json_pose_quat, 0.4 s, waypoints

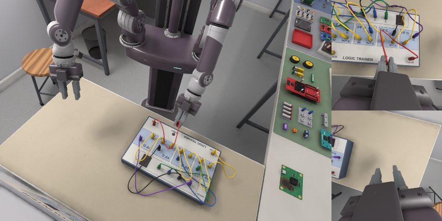R 483 -302 203, 40 9 -91, 20 -98 -1, 35. L 445 126 117, 55 -20 -81, -34 -94 0, 11. Base. Camera 860 64 806, -56 0 -83, -19 97 12
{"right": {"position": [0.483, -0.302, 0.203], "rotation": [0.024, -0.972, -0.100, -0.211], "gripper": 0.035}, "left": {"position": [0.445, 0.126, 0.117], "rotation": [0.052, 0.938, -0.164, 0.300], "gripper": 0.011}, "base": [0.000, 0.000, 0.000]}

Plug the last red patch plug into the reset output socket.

{"right": {"position": [0.484, -0.302, 0.203], "rotation": [0.023, -0.972, -0.100, -0.210]}, "left": {"position": [0.460, 0.120, 0.101], "rotation": [0.053, 0.937, -0.164, 0.302], "gripper": 0.000}, "base": [0.000, 0.001, 0.000]}
